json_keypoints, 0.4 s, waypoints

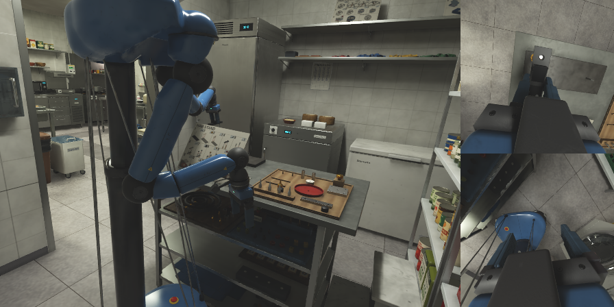R 269 -215 918, 15 0 -99, 8 -100 1, 94. L 488 777 1107, 27 15 -95, 60 -80 4, 31. Base. Camera -107 -984 1383, 37 89 -26, 93 -37 5
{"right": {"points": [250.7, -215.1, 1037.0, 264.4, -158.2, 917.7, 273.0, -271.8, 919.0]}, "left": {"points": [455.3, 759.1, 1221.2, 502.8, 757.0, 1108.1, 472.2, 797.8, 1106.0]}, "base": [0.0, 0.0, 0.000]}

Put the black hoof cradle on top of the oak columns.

{"right": {"points": [250.7, -215.3, 1037.0, 264.4, -158.4, 917.7, 273.0, -272.0, 918.9]}, "left": {"points": [452.8, 759.0, 1208.2, 491.0, 769.3, 1094.5, 478.9, 785.5, 1093.7]}, "base": [0.1, -0.1, 0.000]}
